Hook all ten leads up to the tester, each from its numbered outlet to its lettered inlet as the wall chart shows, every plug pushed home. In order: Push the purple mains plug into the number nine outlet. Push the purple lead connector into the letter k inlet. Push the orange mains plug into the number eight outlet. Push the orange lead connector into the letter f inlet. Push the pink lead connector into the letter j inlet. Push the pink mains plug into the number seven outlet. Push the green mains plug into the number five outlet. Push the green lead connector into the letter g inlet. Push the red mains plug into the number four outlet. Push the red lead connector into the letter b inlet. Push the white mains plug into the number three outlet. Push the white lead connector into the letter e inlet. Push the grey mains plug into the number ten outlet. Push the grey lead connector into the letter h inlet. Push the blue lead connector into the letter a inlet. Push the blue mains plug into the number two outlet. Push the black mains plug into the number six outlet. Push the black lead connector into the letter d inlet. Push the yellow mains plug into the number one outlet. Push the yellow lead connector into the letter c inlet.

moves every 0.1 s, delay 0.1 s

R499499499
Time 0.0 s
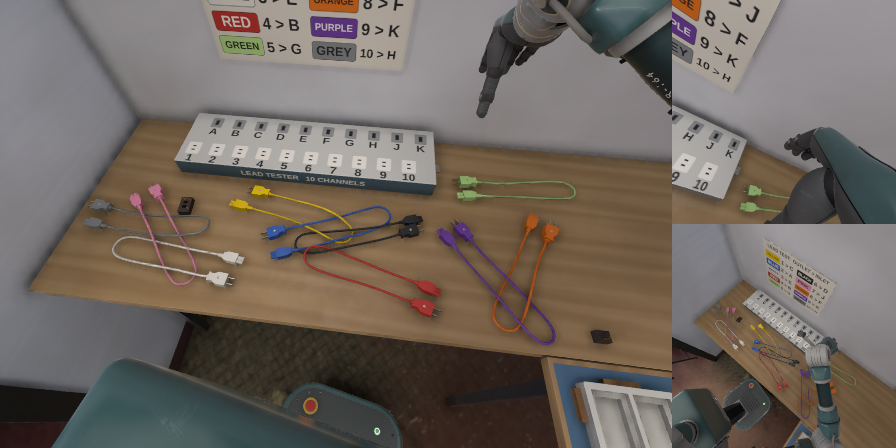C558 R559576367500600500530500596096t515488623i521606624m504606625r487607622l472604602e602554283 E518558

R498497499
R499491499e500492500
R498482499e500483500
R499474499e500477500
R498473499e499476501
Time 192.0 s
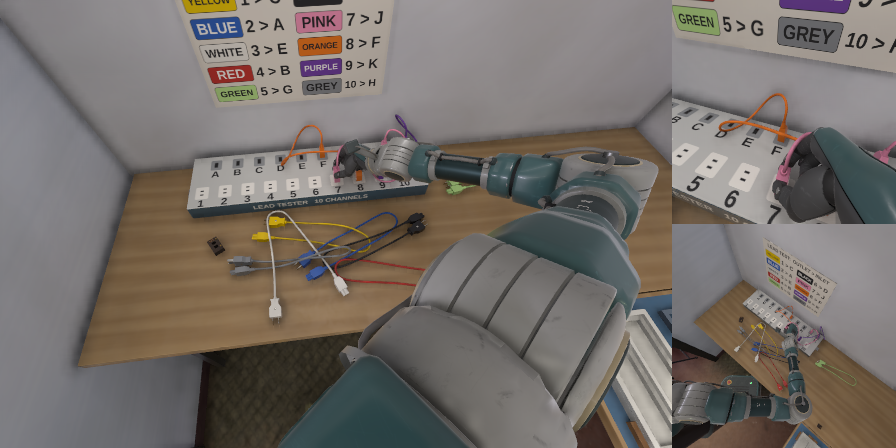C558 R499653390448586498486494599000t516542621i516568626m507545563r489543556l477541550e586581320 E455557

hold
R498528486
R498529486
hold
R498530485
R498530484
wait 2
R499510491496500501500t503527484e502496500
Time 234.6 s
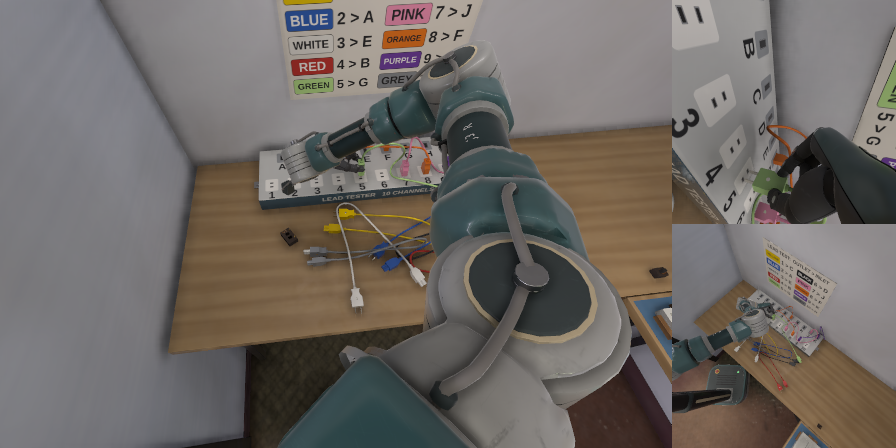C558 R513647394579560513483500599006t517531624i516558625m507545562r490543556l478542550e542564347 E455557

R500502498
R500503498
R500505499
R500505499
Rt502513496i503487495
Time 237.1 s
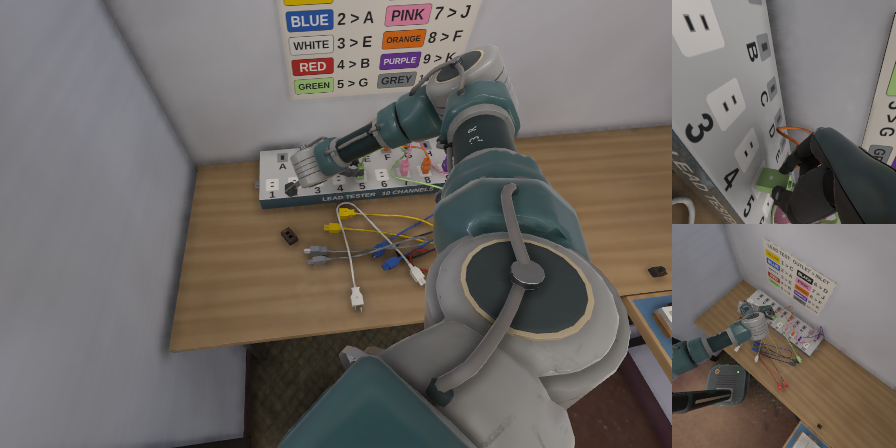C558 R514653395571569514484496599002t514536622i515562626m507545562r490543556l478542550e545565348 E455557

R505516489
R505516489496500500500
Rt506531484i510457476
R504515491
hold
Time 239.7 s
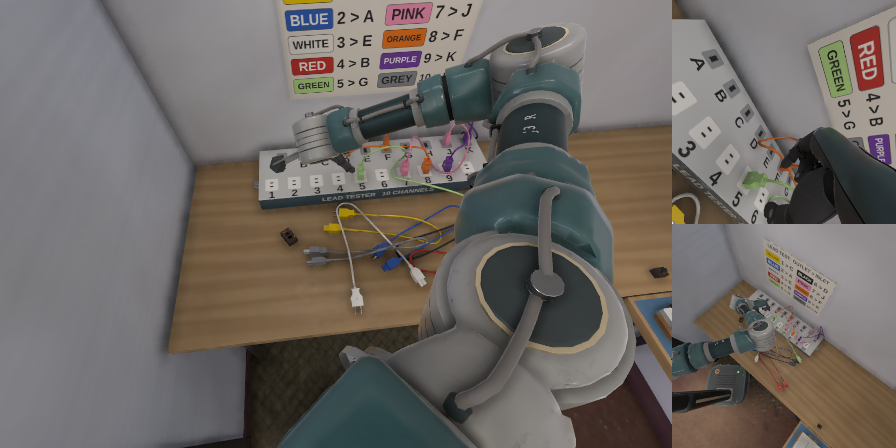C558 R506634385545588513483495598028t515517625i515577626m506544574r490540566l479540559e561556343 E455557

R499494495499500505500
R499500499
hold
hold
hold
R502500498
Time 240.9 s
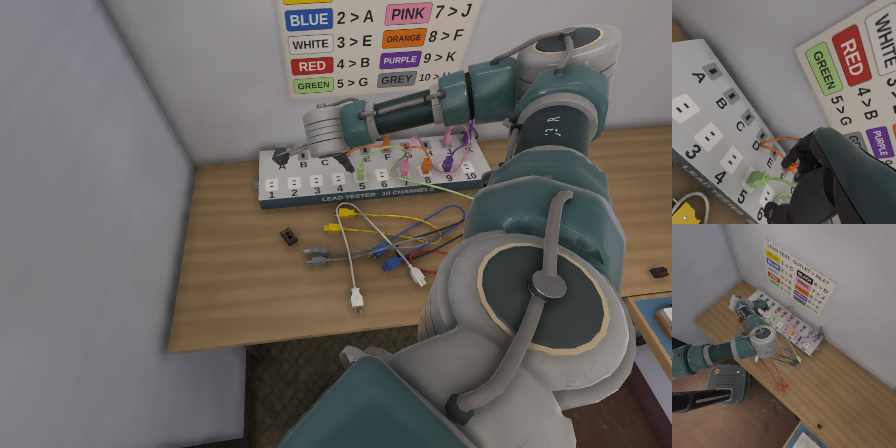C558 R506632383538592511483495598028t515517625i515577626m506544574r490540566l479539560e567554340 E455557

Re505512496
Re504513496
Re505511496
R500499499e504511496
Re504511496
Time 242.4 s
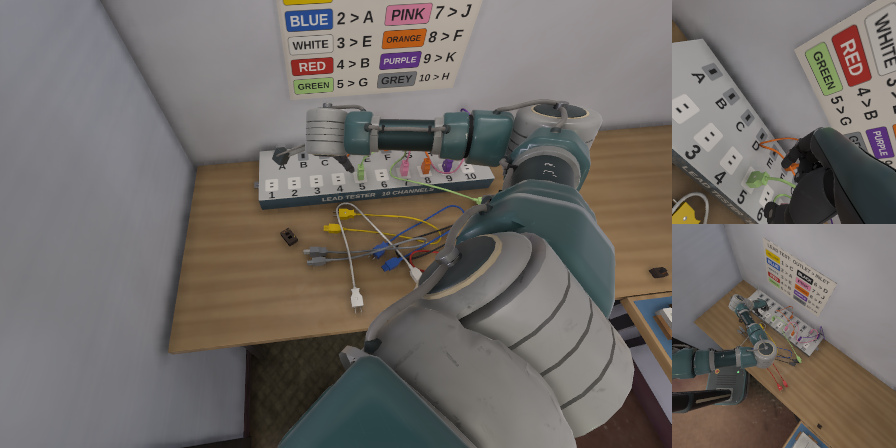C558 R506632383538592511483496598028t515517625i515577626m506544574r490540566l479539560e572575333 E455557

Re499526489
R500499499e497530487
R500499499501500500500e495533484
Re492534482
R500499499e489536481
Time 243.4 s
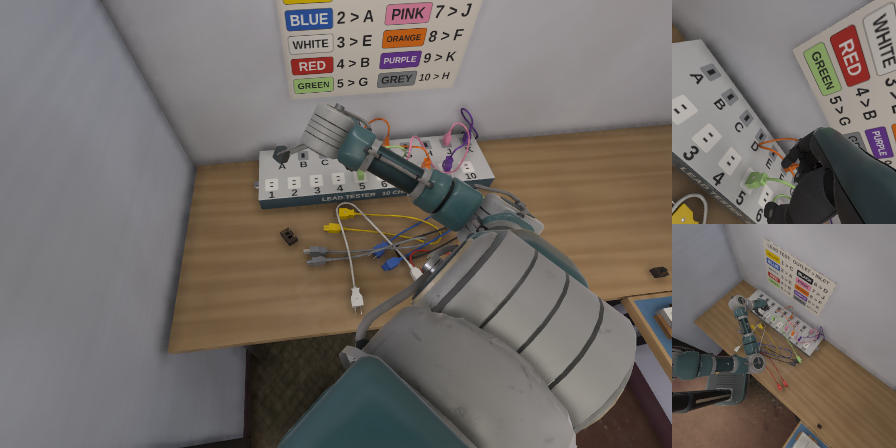C558 R506632383538592510483496599028t515517625i515577626m506544574r490540566l479539560e564606318 E455557

R503497496i500499500
R515486481500501498500t500499500i500500499
R528474464500502496500
R533467455501503495500i500501500
R534468457500503495500
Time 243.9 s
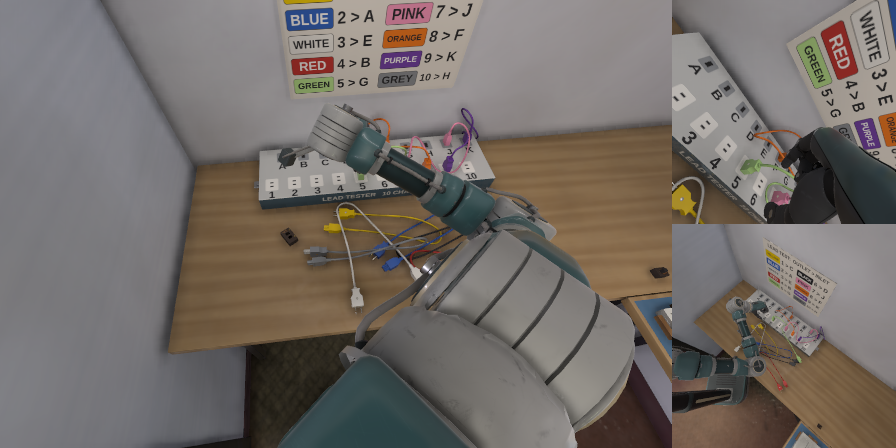C558 R512627377540591510485496599028t515517625i515577625m506544574r490540566l479539560e570605315 E455557

R538477466500503494500
R543489476499504493500
R550501484499505492500
R555510489499506492500
R559517492500506491500
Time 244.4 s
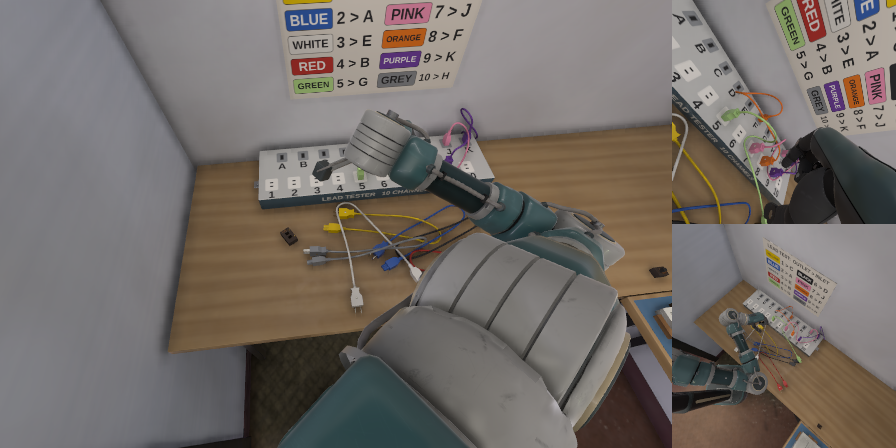C558 R533618362550586508490497599029t515516625i515578625m506544574r490540566l479539560e585599304 E455557

R560521494500506491500e526491452
R559524498499505491500
R556526503499505491500
R553531511500505491500
R549534519500505492500e504496493
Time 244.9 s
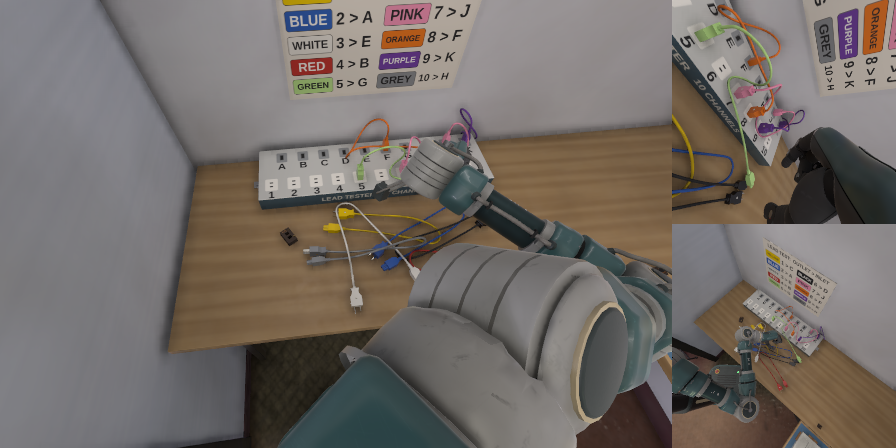C558 R564629361563578501500499600029t515516625i515578625m506544574r490540566l479539560e597596282 E455557

R543537528499505493500e500498508
R538538535499504493500e495502520
R534540539499504494500e490505526
R531538537500503495500e487506529
R519523524501502497500
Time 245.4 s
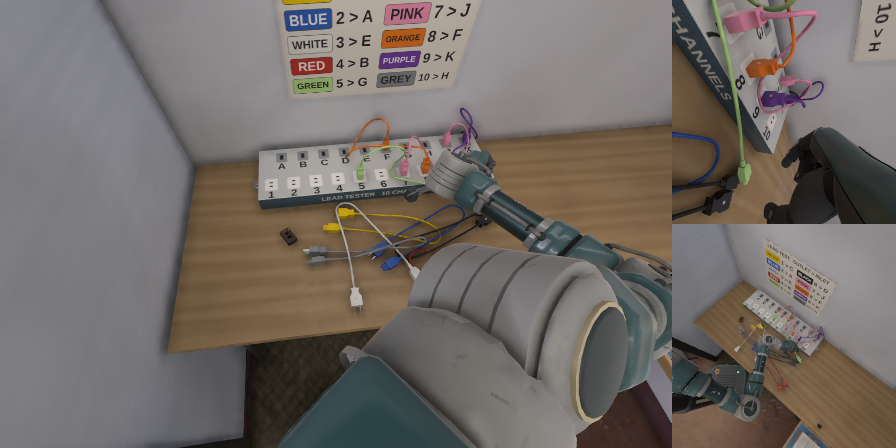C558 R588647376572569494508500600029t515516625i515578625m506544574r490540566l479539560e596596286 E455557

R506508509
R498499501
hold
hold
hold
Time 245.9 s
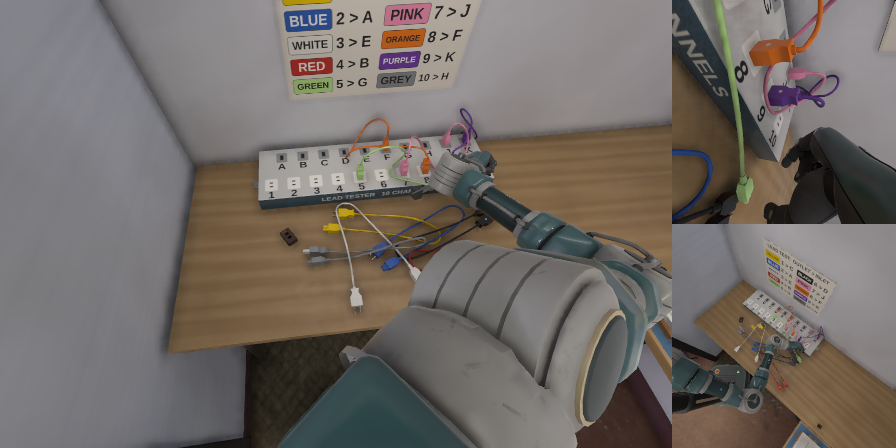C558 R593654382574567493510499599029t515516625i515578625m506544574r490540566l479539560e593597291 E455557

R498500501
R497500501
R497499501
R498499500
hold
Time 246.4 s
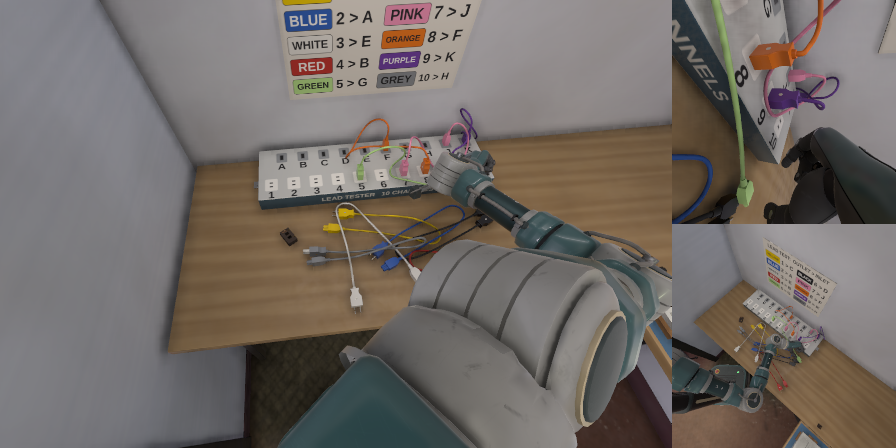C558 R592654382574567493510499599029t515516625i515578625m506544574r490540566l479539560e593598291 E455557

hold
R502509496500504502500t500506500i500495500
R506519494500508503500
R508523493500509504500t500506500i500495500
R507520494500507504500t500505500i500495500
R507516494500504502500t500505499i500496499
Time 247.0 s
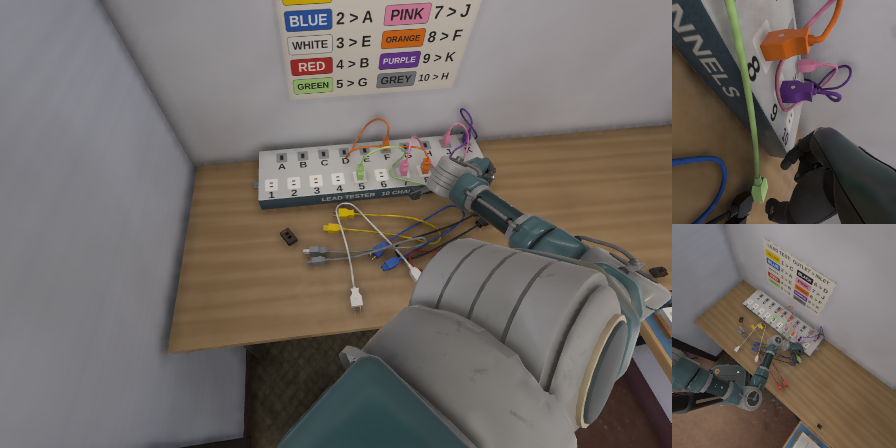C558 R594660380571570487518500598022t515522625i515574625m506543574r490540566l479539560e590601291 E455557

R506512494500502501500t502517496i502483496m501500498r500501498l500500498
R504507496t500503499i500498499m501500500r500501500l500500499
Rt501511497i501489498m500500498r500500498l500500498
Rt500492502i499505502m500500501r500500501l500500501
Rt500491502i499505502
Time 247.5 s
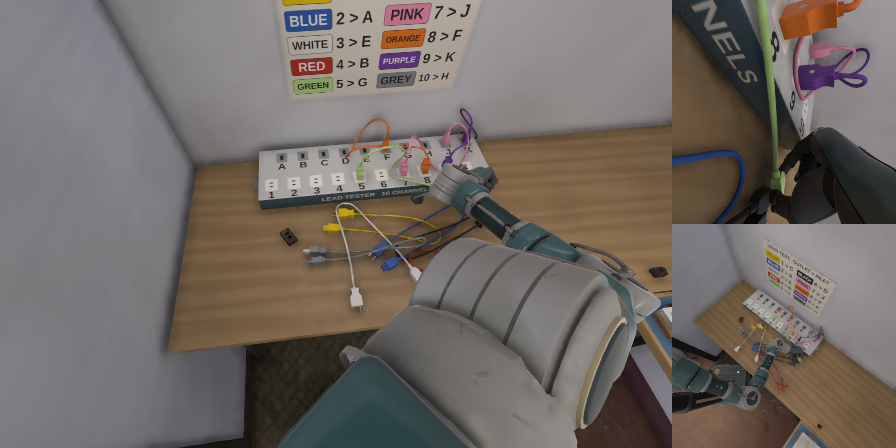C558 R597666379568571484523501597008t515531623i516565624m507543573r490540565l479539559e589603290 E455557

Rt500490502
Rt501493501i499502500
hold
R500499498i500499499
Rt502499500i500499500
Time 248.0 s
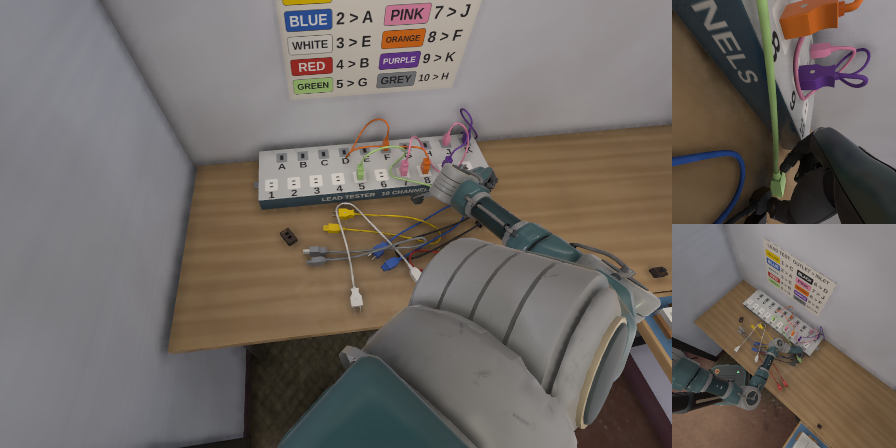C558 R597666379568571484522501597019t514522625i515570626m507543574r490540566l479539560e589603290 E455557

Rt502500500
Rt502501500
hold
R500500500501500500500t501507500i500494500
R499501501501499500500
Rt501507500i501494500
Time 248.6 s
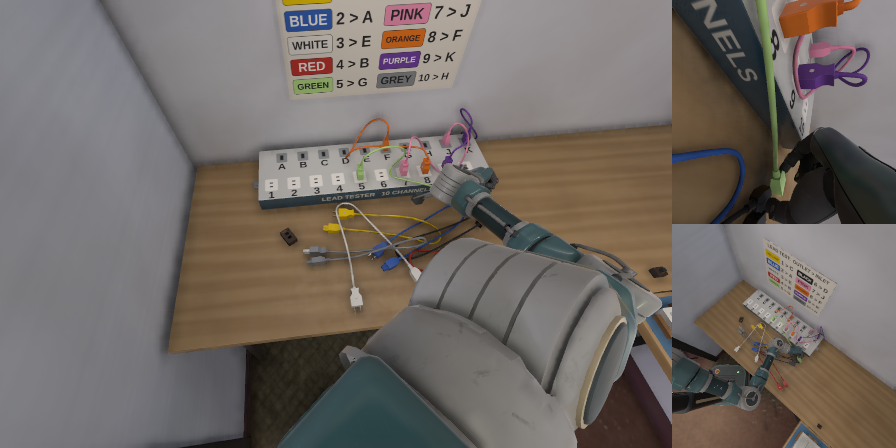C558 R597665378568571484522500597018t514522625i515568626m507543574r490540566l479539560e589603289 E455557

R499500500501499500500t502507500i501494500
R500500500t502507500i501494500
Rt502508500i501494500
Rt503512496i502489496m500500499r500500499l500500499
Rt504522492i503479491m500500497r500500497l501500497
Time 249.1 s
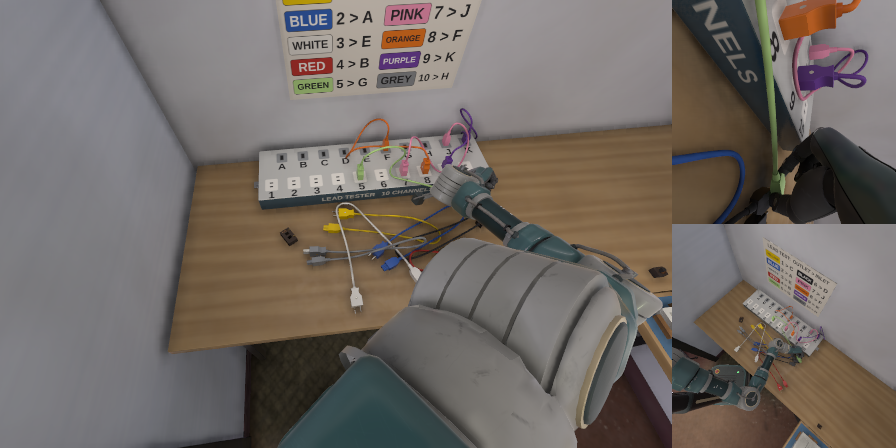C558 R597666379568572486521500598008t513529626i516562627m507543574r490540566l479539560e589603289 E455557

Rt506530487i505471485
Rt505526491i504477490m500500497r500500497
Rt504520494i503483494m500500497r500500497l501501497
Rt504514496i502488496m500500497
Rm500500497r500500497
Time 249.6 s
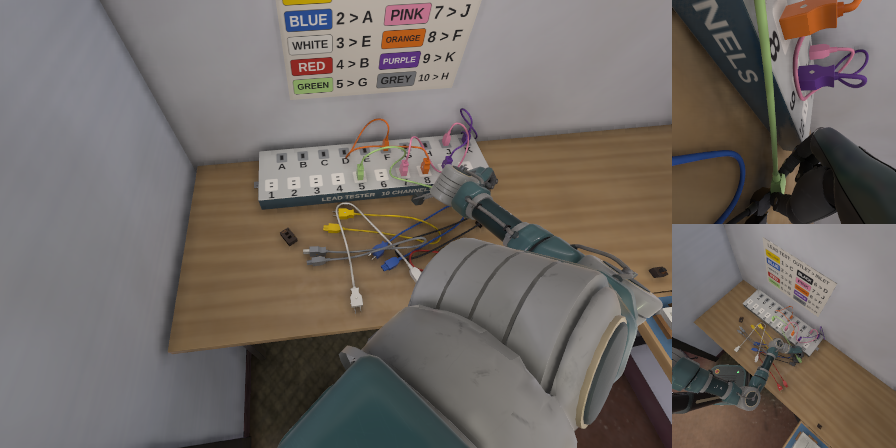C558 R597666379568572486521499598007t513530625i516560625m507544570r490540562l479539556e589603289 E455557

Rm500500497r500500497l500500498
Rt504515496m500500497l500500498
R499489498500500501500t504517495i502485494m500500497r500501497l500500498
R499475496501500502500m500500497l500501498e511489496
R499464489502500507500
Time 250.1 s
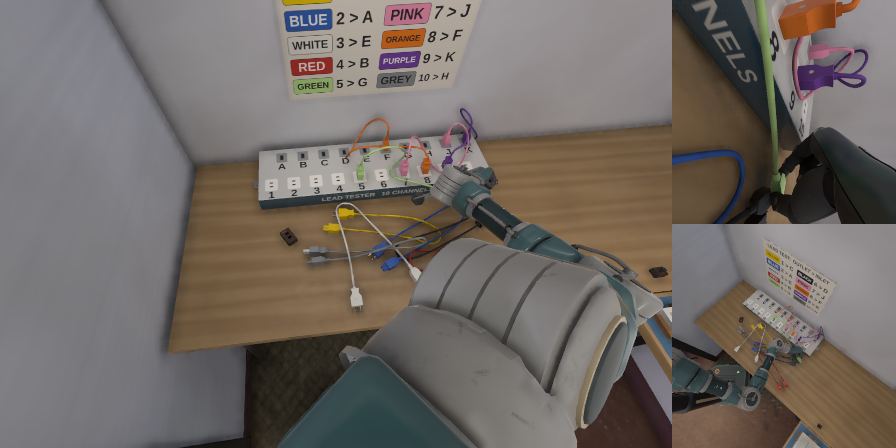C558 R597665379568572485521500598007t514530625i515560625m507544566r490540558l479540553e590603289 E455557

R499461479503500513500t502517495m500501498r499501499
R500460471504500519500i503484495l500501499
R500458468505500522500t502521493i503481493r500501499
R499458472506500524500t503524491i504478491r500502499e501503453
R498460479506500525500t503528489i505474488e492512462
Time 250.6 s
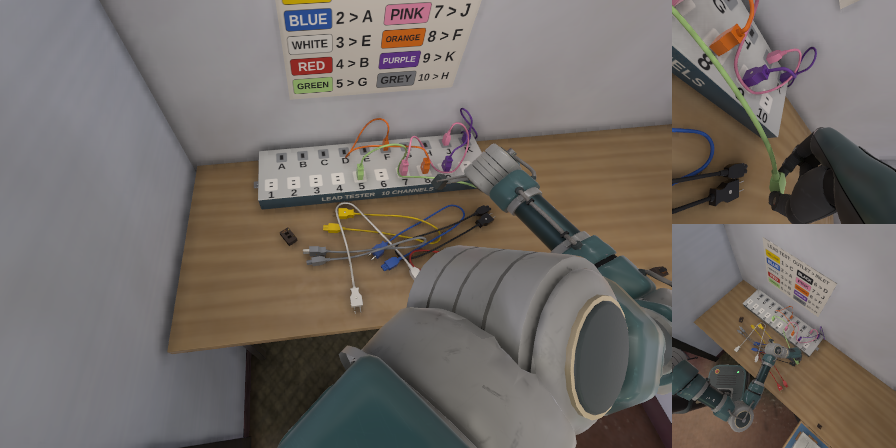C558 R596646368547588490521500598008t514530625i516560625m507545563r490542556l478542551e598596272 E455557

R497463488506500525500t504530487i506471486e487517477
R496466496506500525500t504533486i506468484e490513490
R495470501506500525500
R495471504506499526500
R494472503506499526500t504532486
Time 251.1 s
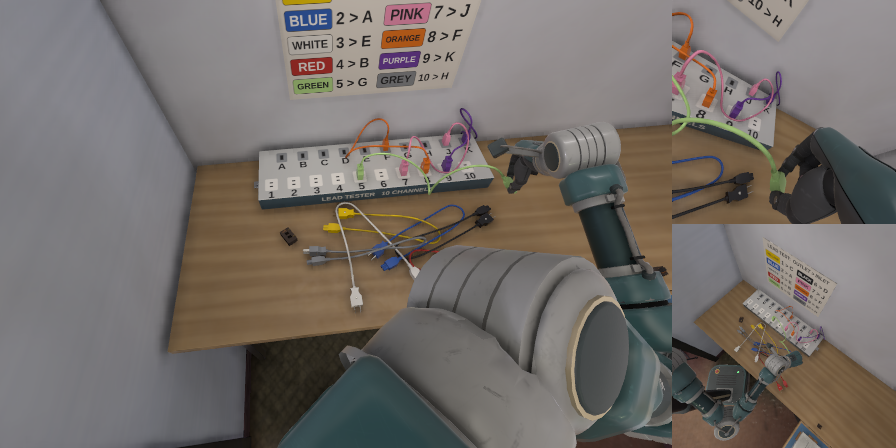C558 R593628363504600500522499598006t514531624i516560625m507545563r490543556l478542551e594602260 E455557

R494472501506500526500t504524491i504476489
R495472497505500526500t503516495i502484494m500501499r500500499
R495472493505500526500t503515495
R495471490506499526500
R495470488506499525500
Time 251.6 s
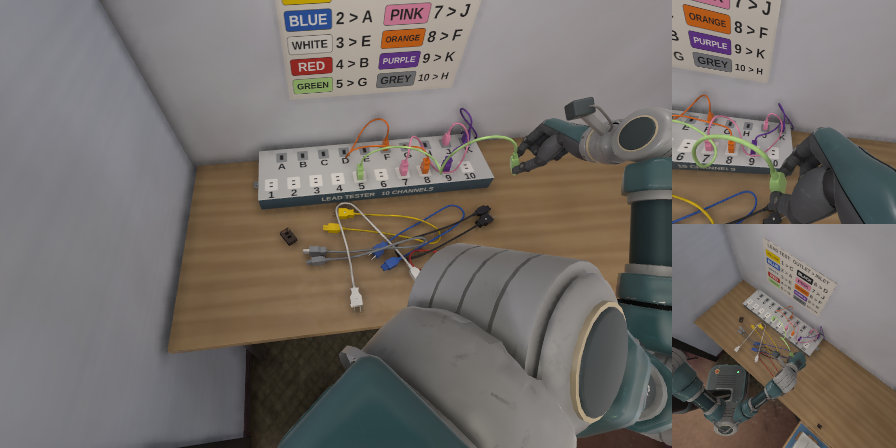C558 R589613363458590509521500598008t513530624i516560625m507546562r490543555l478542550e592605262 E455557

R497478491504500518500t503517495m500499501
R498490496502500508500t503516496
hold
Ri502485494
hold
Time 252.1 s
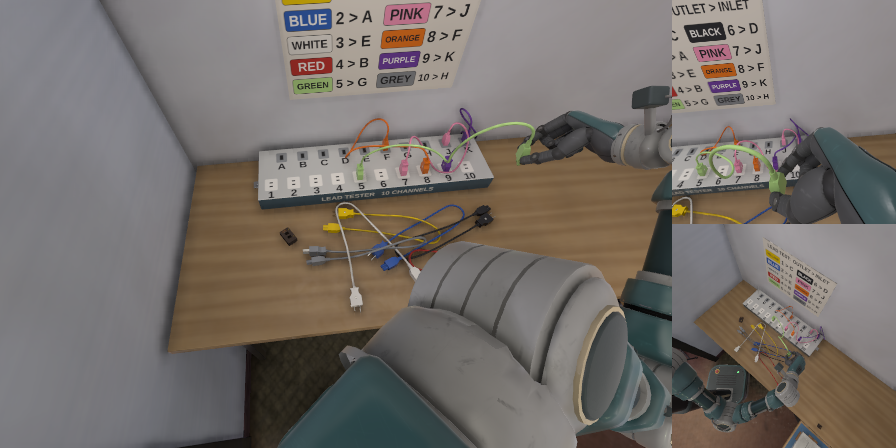C558 R587604360437576514521500598008t514530624i516560625m507545563r490543555l478542550e590608261 E455557

hold
R498499500
R497500501
R497500501
hold
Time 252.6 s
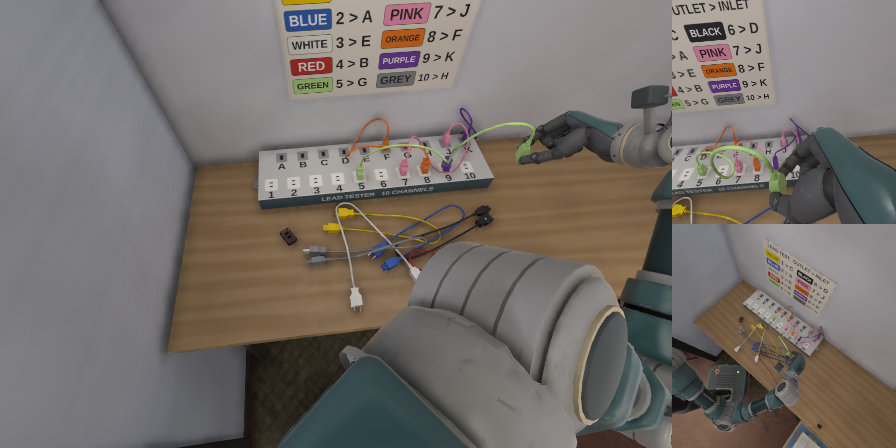C558 R587604361437576514521500598008t514530625i516560625m507545563r490543555l478542550e590607262 E455557

hold
hold
B501495500
B503486500
B505476500
B506472500
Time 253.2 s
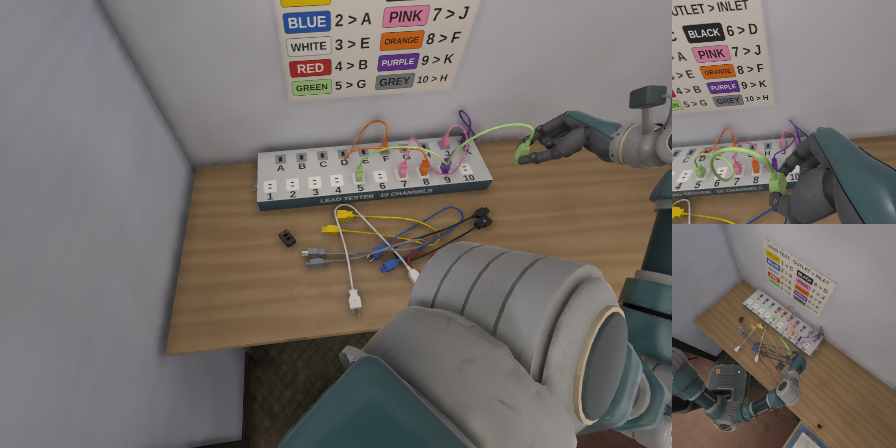C558 R587603361437576514521500598008t514530625i516560625m507545563r490543555l478542550e590608262 E455557

B505475500
B503486500
hold
hold
R497498497
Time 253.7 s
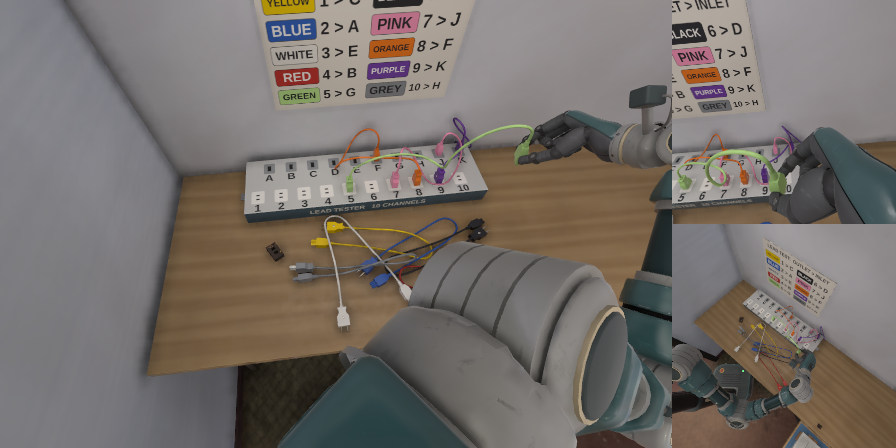C558 R586604360437576513521500598008t514530625i516560625m507545563r490543555l478542550e589608261 E455557

hold
hold
hold
hold
hold
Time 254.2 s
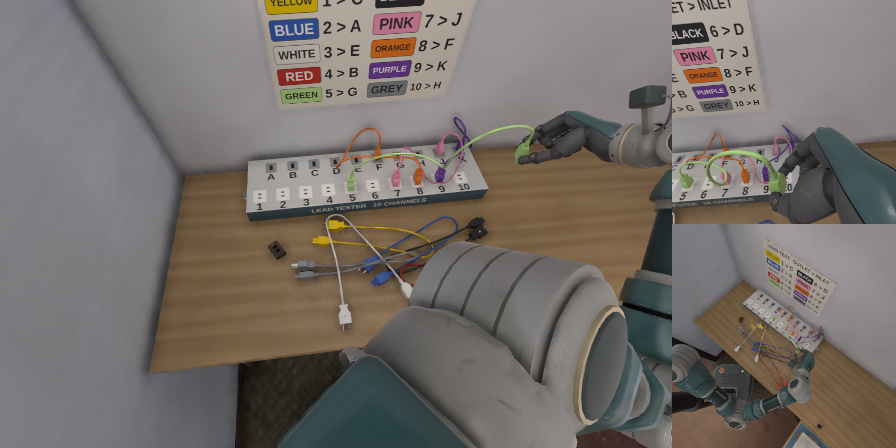C558 R587604361437576514521500598008t514530625i516560625m507545563r490543555l478542550e589608262 E455557

Rt502517495
hold
R490503499500496500500
R469511497500488500500
R451518495500481500500
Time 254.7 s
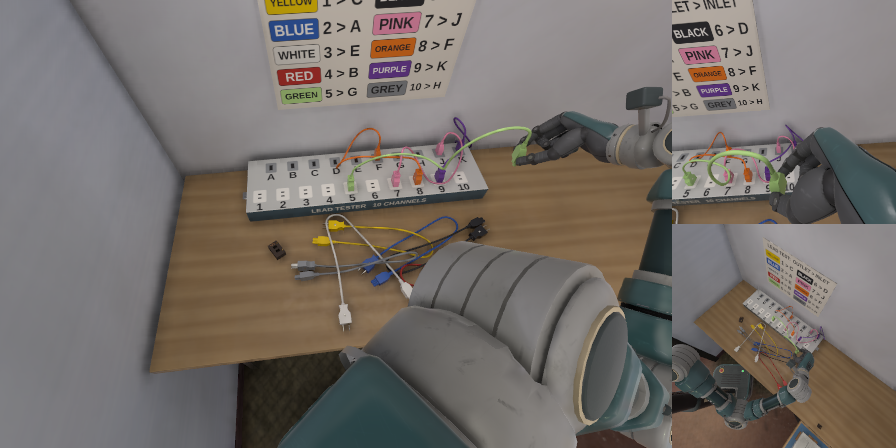C558 R584605360436576511517500599008t513530624i516560625m507545563r490543555l478542550e589608262 E455557

R444521496500478500500
R447516500500480500500t502520494i503482494r500500501
R454507509499487500500t503523492i504479492
R462498519498495500500t503527490i504476489
R471492529498502500500i504475489
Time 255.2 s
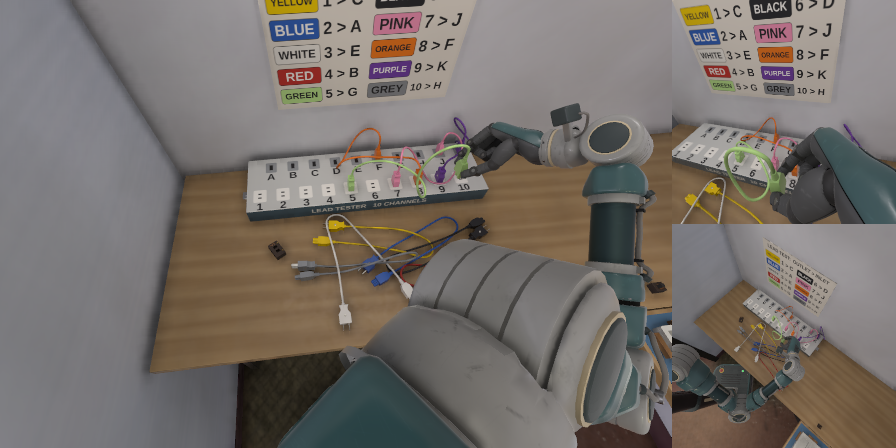C558 R559612360436576491487501599007t513530624i518560626m507545563r490543556l478542550e586611266 E455557

R478492537499505500500t504522493i500478491r500500499
R483498544499507500500t507516496i499484494m500500499
R486508548499507500500t508517495
R489518549499506500500t507521493i504480492
R490526547499505500500t505525491i504477490
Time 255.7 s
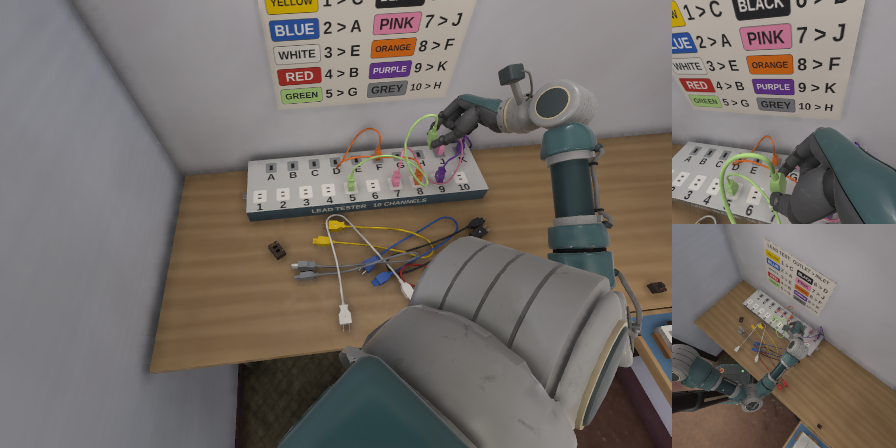C558 R549612381435576494495504600007t514530625i516560625m507545562r490543555l478542550e586609282 E455557

R492532544500504500500t504528489i505474488m500500501
R493535541501503500500t504530488i502471486
R494536537t508532486i500468483
R495535533500502500500i505468484
R496535529t510533486
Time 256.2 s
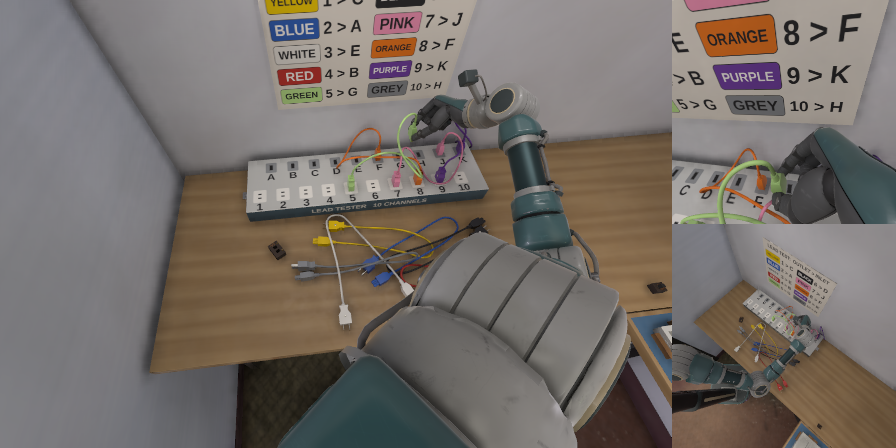C558 R545630403435576496499505600006t511531624i517560625m507545563r490543555l478542550e580609298 E455557

R497533524
R498530517
R499526511
R499525507
R499520504
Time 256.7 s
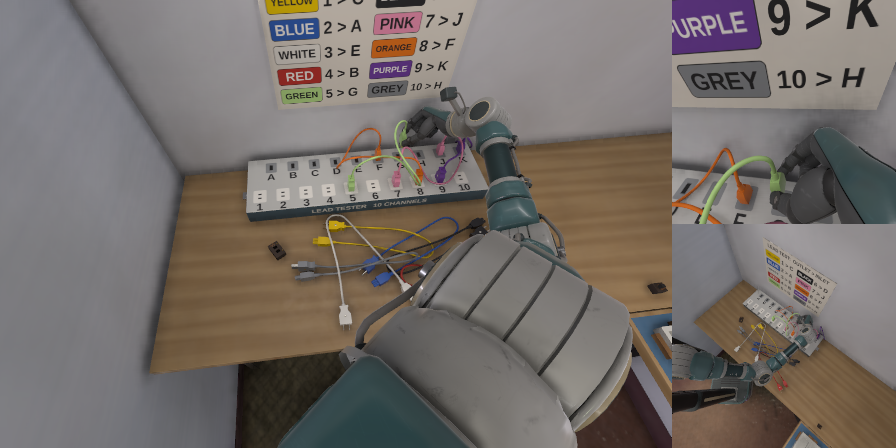C558 R543646413435576496500505600006t514531624i517560625m507545563r490543555l478542550e572609307 E455557

R499511501
R500502499t507532486i505470485
Rt506524491i503477490m500500499
Rt505516495i502485494
hold
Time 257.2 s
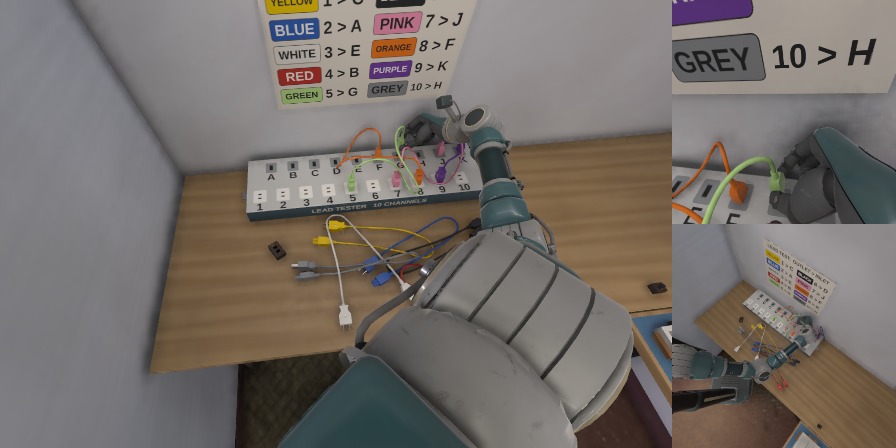C558 R543650414435576497500505600006t514531624i520560626m507545562r490543555l478542550e569609309 E455557

Ri498484494
R501498497
hold
hold
hold
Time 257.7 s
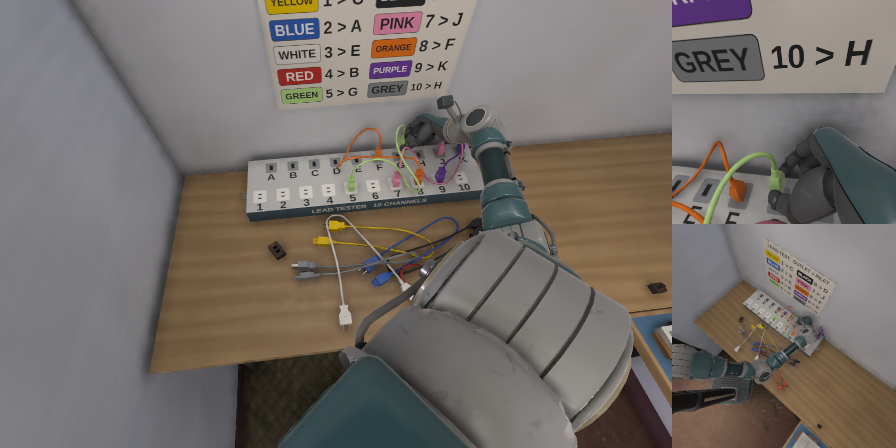C558 R544650414435576497501505600007t516531624i516561626m507545562r490543555l478542550e570610309 E455557

R499505496505495502500
R498511495508491504500t502515495m500500501
R498510495507493504500
R499502498503497502500t501520494i503480493
Rt501518495i502482494
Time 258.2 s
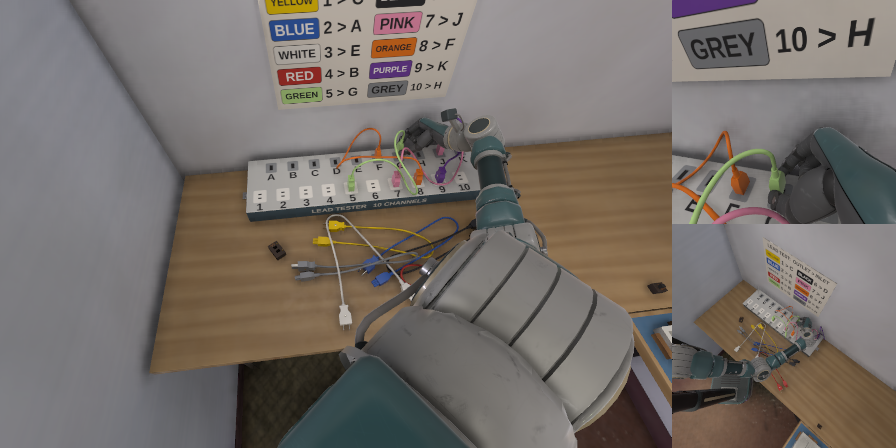C558 R543653413432573497492496600007t516530624i516561625m507545563r490543555l478542550e567611309 E455557

Rt501516495i502484494
hold
Rt502517495i502483494
R500500498499502501500
R501501498499503502500
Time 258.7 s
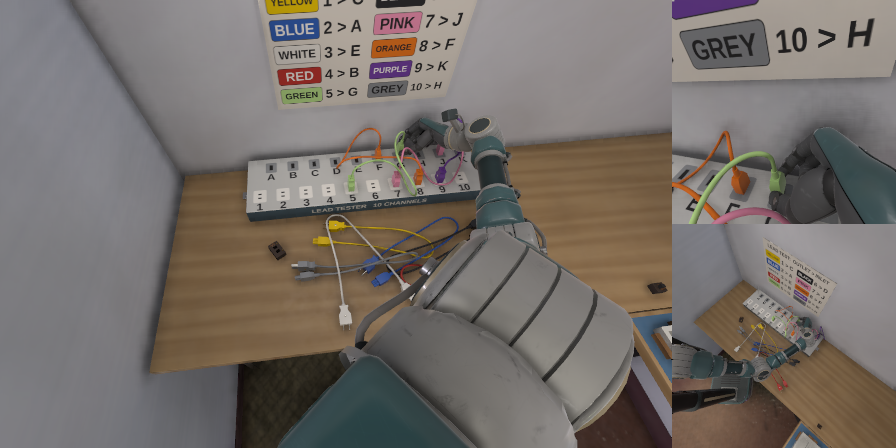C558 R543653413432573497491497600007t514530624i515560625m507545563r490543555l478542550e567611309 E455557

R501502498
R500501498
R499502498
R499503498
R500506499
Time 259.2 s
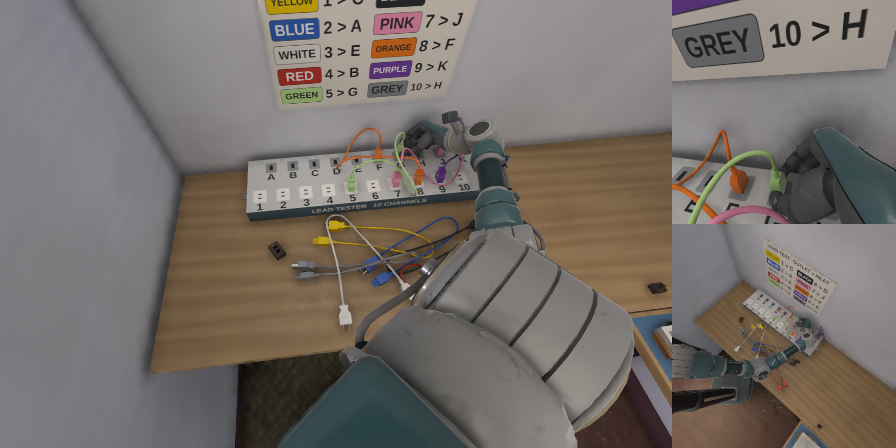C558 R543654413431572497494498600007t514530624i515561626m507545563r490543555l478542550e566612309 E455557

R500508499
Rt502519494i503482493
Rt502522493i504479492
Rt503526491i505476490
Rt503529489i505473488
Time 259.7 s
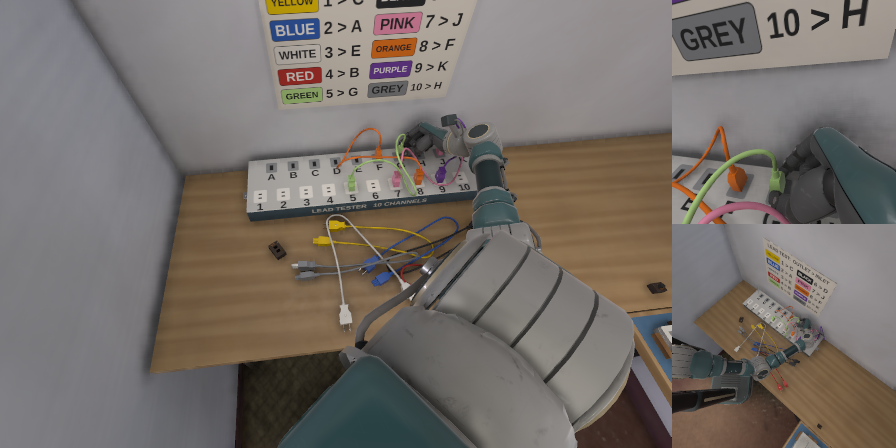C558 R543656413430572498494497600007t515530624i516560626m507545563r490543555l478542550e566612310 E455557

R499503498t504537484i507465482r499500500
R499505498t505540480i508462478
R499508497t505541479i508461477
R498511497i508461477
R498513496
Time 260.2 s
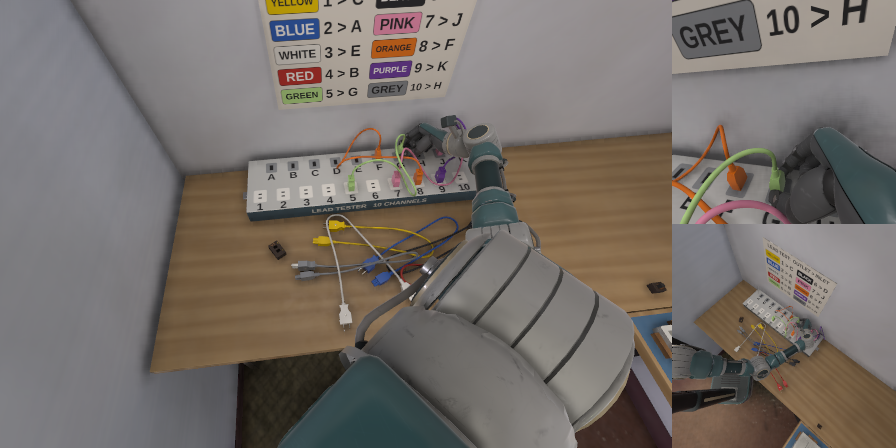C558 R543657413430571498494497600006t516532624i516560626m507545563r489543556l478542550e565612311 E455557

R498512495
R498509494499500500500
R498508492
R498507492
R499507492
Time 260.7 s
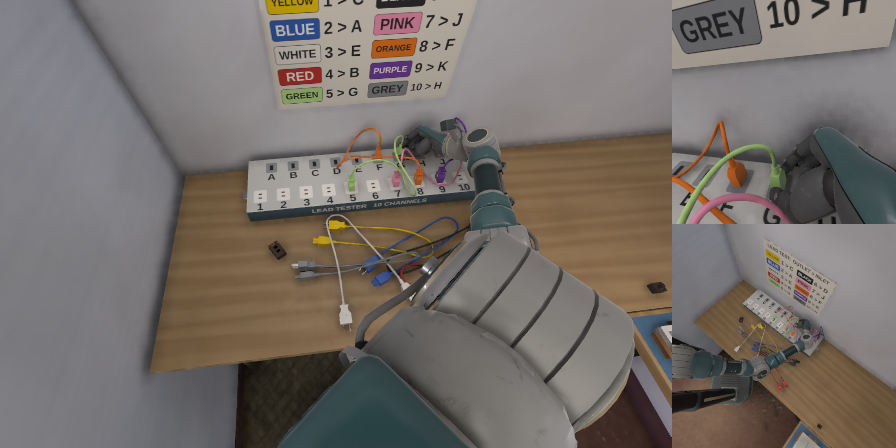C558 R543658412430571498494496600005t516534623i516563626m507545563r489543556l478542550e565612310 E455557

hold
hold
hold
R499503496499500499500t504531484i507461480m499500501r500500501l500500501
R499500498500500500500t501513495i503479492m499499505r500499502l501498502
R499498500500500500500t500492501i500501499m500499505r500498505l501498505
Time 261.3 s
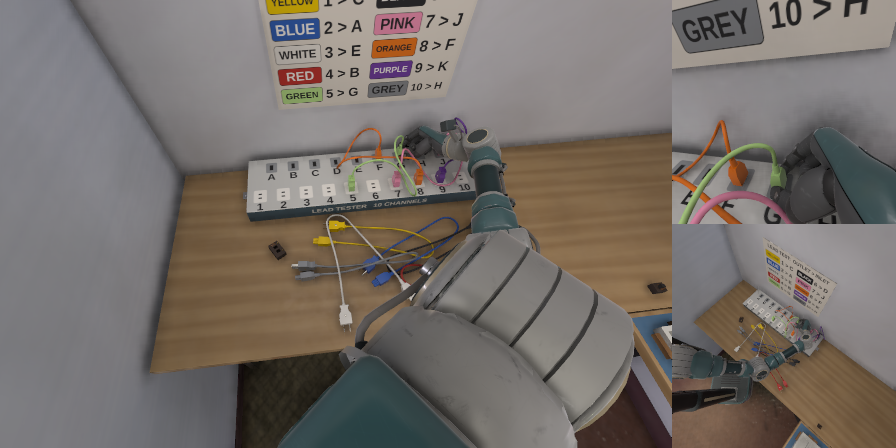C558 R543658412430572499494496600004t516535623i516564626m506545563r490543556l478542551e565613308 E455557

R500496501t499487501i499508499m500499509r500498508l501498507
R500496501t500486501i499510500
Ri499509500
Rt500496500i500503500m500500502r500500502l500500502
Rt500501500r500500502
